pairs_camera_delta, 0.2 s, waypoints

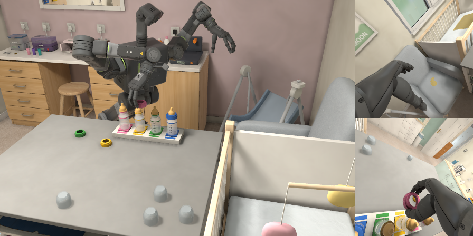R -169 -71 1468, 1 88 48, -67 36 -65, 46, tips 16 16 124, 24 77 125, 6 78 125, -10 43 56, -22 42 51. L 241 -365 1728, 15 92 37, -76 -13 64, 96, tips 15 12 123, 21 -106 124, 4 -106 125, -13 -107 122, -28 -104 102. Base. Camera 848, -2 -88 -47

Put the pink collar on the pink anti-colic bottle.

R: position x=+0 y=+0 z=+0 grip=-14 thumb thumb_x=+2 thumb_y=+24 thumb_z=-5 index index_x=-1 index_y=-12 index_z=-2 middle middle_x=+0 middle_y=-12 middle_z=-3 ring ring_x=+0 ring_y=+0 ring_z=+0 little little_x=+0 little_y=+0 little_z=+0 | L: position x=+0 y=+0 z=+0 | base forward=-8 left=+11 turn_left=-6.8
